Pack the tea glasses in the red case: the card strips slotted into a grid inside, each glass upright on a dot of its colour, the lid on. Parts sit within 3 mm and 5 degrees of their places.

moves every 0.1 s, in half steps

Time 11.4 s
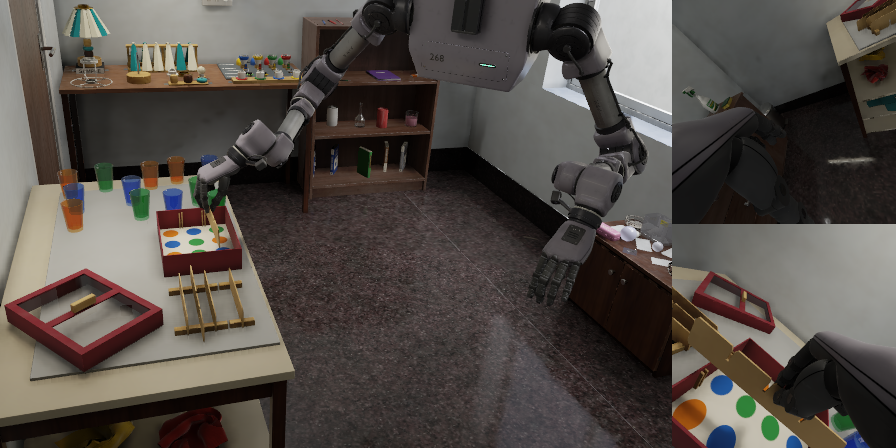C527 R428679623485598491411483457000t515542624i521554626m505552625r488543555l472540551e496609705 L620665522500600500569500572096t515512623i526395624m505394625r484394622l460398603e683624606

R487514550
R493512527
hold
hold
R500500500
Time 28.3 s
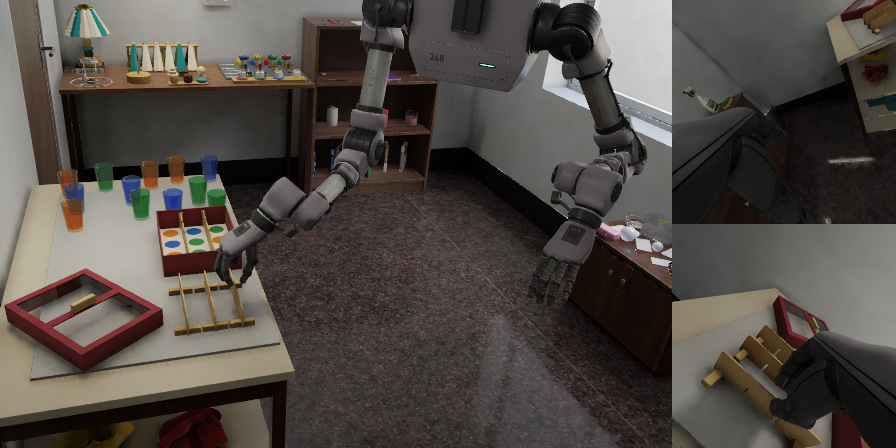C527 R454694558492600498410492456015t515532624i522562625m505562625r489540566l473537559e527636636 L620665522500600500569500572096t515512623i526395624m505394625r484394622l460398603e683624606

R499514497
R499522497t500505500i500496500m500496500
R498528499t500504500i500495500m500496500
R500528500t500504500m500496500
R500522500t500504500i500495500m500496500
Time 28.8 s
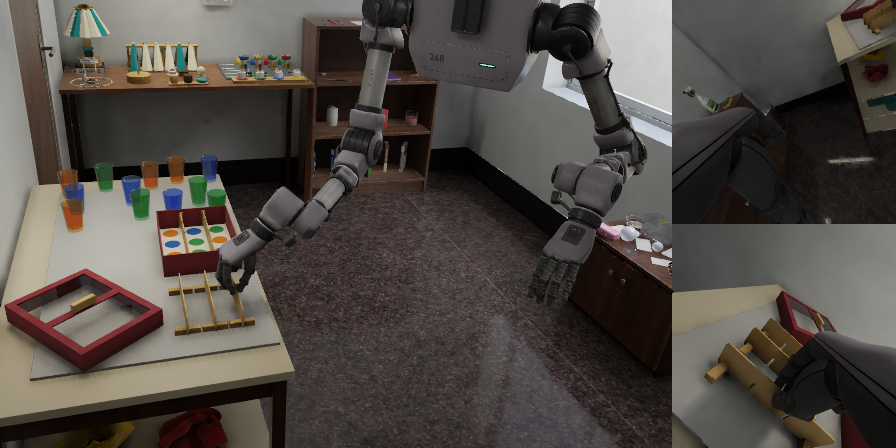C527 R454699558492600498410492456002t515538625i521556625m505555625r489540566l473537559e526636635 L620665522500600500569500572096t515512623i526395624m505394625r484394622l460398603e683624606

R500510500t500501500i500498500m500496500
Rt500501499m500501500
Rt502515494i499492497m500495497r500500498l500500499
Rt504529486i499486493m500489493r500500497l500500497
Rt505537480i498480490m500484490
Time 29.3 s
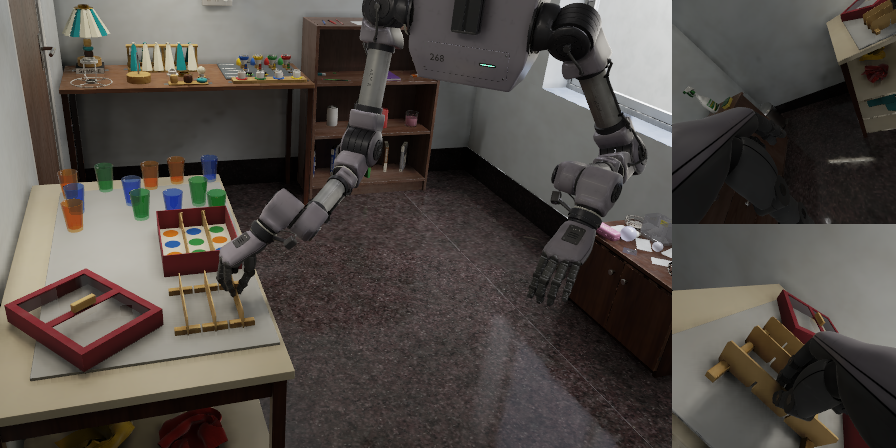C527 R454700558492600498410492456000t515542623i521555625m505553624r489540564l473537557e526636635 L620665522500600500569500572096t515512623i526395624m505394625r484394622l460398603e683624606

Rt505535481r500500497
Rr500500497l500500498
Rt505533481l500500498
Rr500500497l500500498
R500498500l500501498
R500488500
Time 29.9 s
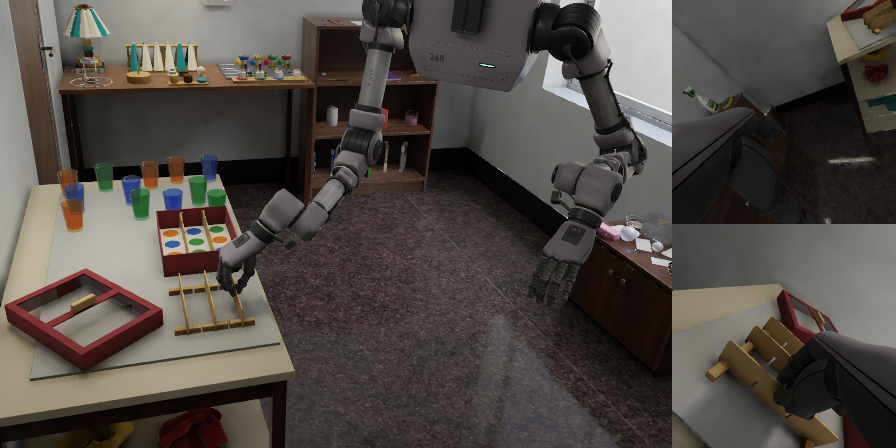C527 R454700558492600498410492456000t515543623i521555625m505553624r489540559l473538554e526636635 L620665522500600500569500572096t515512623i526395624m505394625r484394622l460398603e683624606

R500474500r500501498l500501498
R500448500
R499426502500502500500
R493416508500510500500i498479490m500484491r500501498l500501499
R487424519500520500500
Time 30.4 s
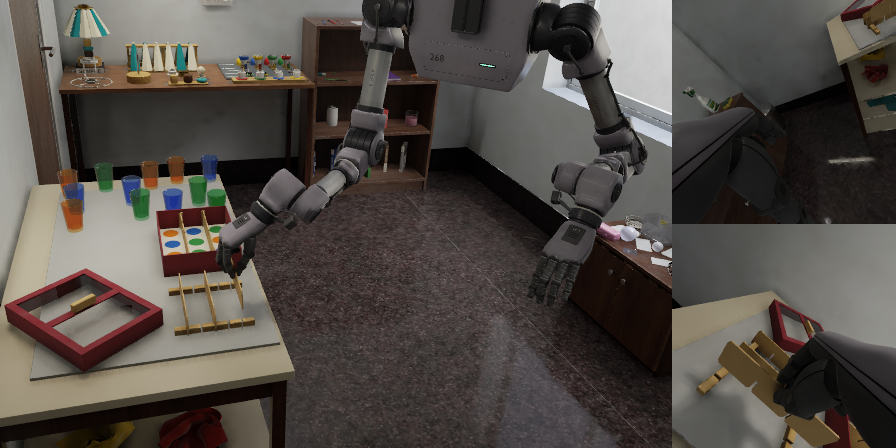C527 R453686559492600498409492459000t515543623i521555625m505553624r488541557l473539552e527636636 L620665522500600500569500572096t515512623i526395624m505394625r484394622l460398603e683624606

R481446530500530500500
R477474537499536502500
R476494538499538502500
R476498538499538502500
R476500538499538502500
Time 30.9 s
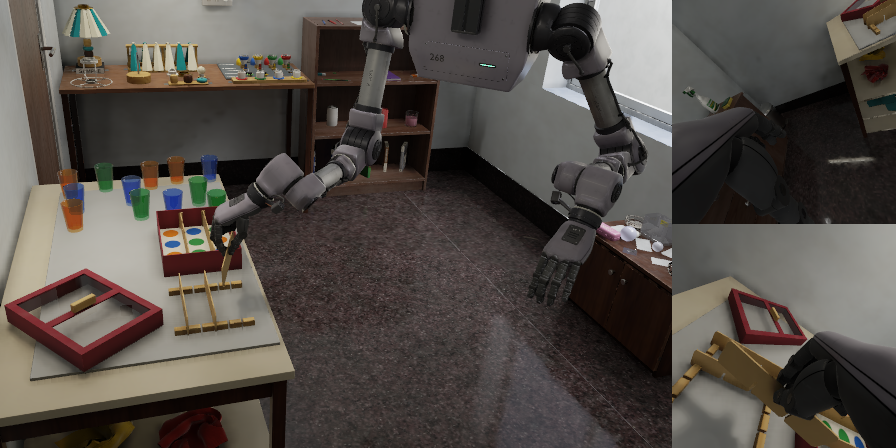C527 R448679568491600499401491488000t515543623i521555625m505553624r488542556l472539552e525636637 L620665522500600500569500572096t515512623i526395624m505394625r484394622l460398603e683624606

R476500538499538502500
R476500540500538500500
R476498538500536500500
R476498538499538502500
R476500538499538502500
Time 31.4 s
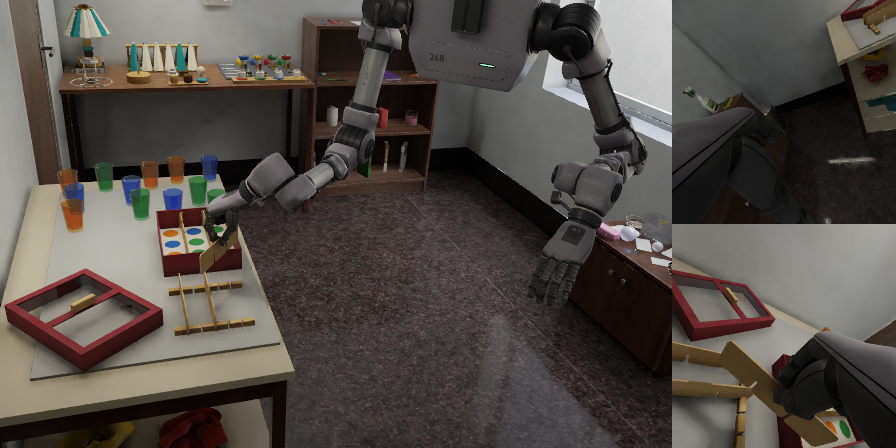C527 R442679578490600501403490522000t515543623i521555625m505553624r488542556l472539552e520636638 L620665522500600500569500572096t515512623i526395624m505394625r484394622l460398603e683624606

R476502538500538500500
R476500538500538500500
R476498538499538502500
R478500539499538502500
R476500538500538500500t505532482i498479489r500501500l500501499
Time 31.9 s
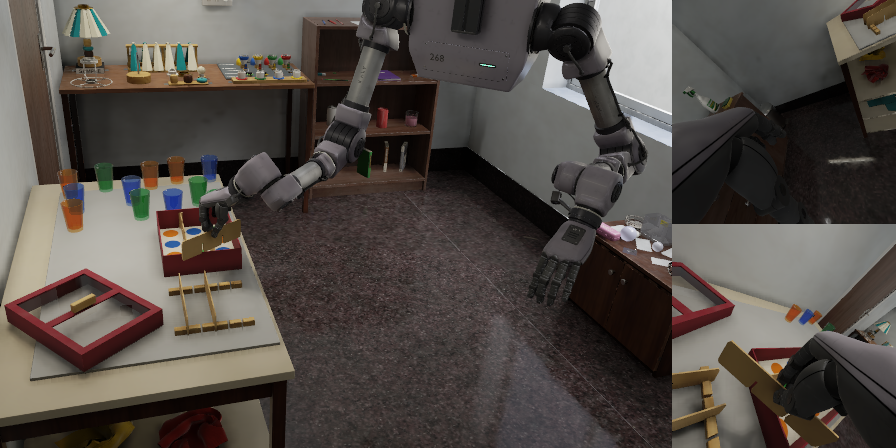C527 R436679588490599503416490553000t515543623i521555625m505553624r488542556l472539552e514634637 L620665522500600500569500572096t515512623i526395624m505394625r484394622l460398603e683624606

R476498538500536500500
R476498538499536502500
R478500539499538502500
R476500538500538500500
R474500538500538500500
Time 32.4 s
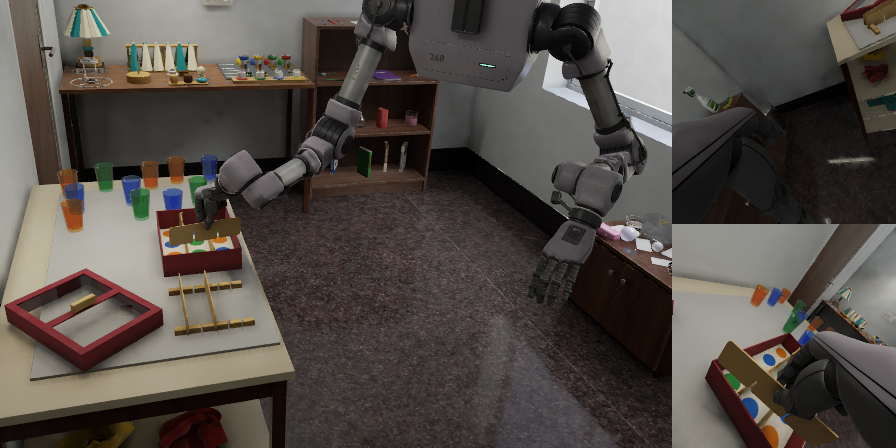C527 R430679598491599506438490578000t515542623i521555625m505553624r488543556l472540551e505631636 L620665522500600500569500572096t515512623i526395624m505394625r484394622l460398603e683624606

R474502540500534500500
R476506540500530500500
R479510535500520500500
R485512526
R493510514
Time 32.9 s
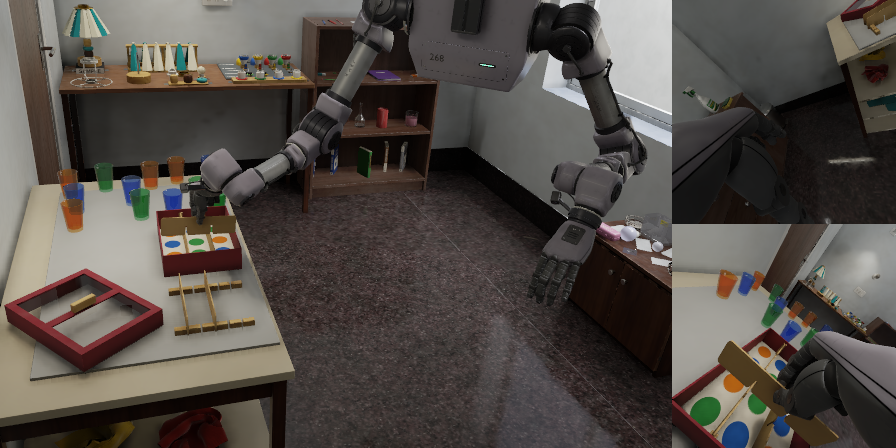C527 R424681607492599507457490590000t515542623i521555625m505553624r488543556l472540551e499628637 L620665522500600500569500572096t515512623i526395624m505394625r484394622l460398603e683624606

hold
hold
hold
R501506496502502501500
R502514494504504501500
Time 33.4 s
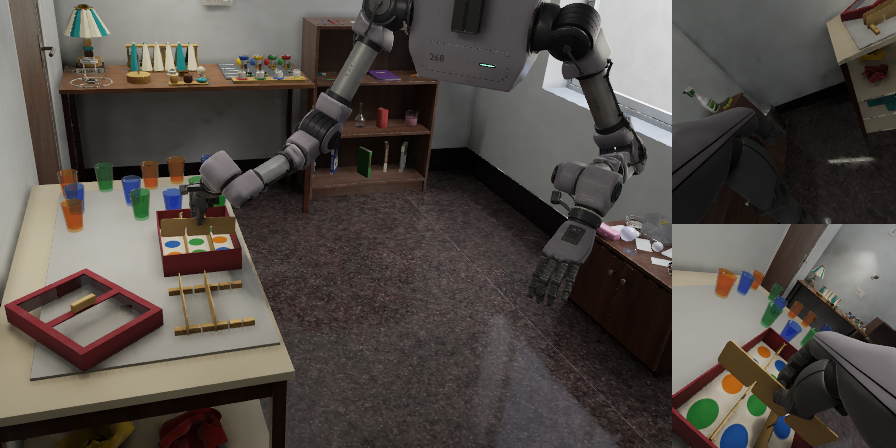C527 R424682608492599508457489590000t515542623i521555625m505553624r488543556l472540551e498628637 L620665522500600500569500572096t515512623i526395624m505394625r484394622l460398603e683624606

R501516496
R500516500
R502514501
R503510499
R503506499
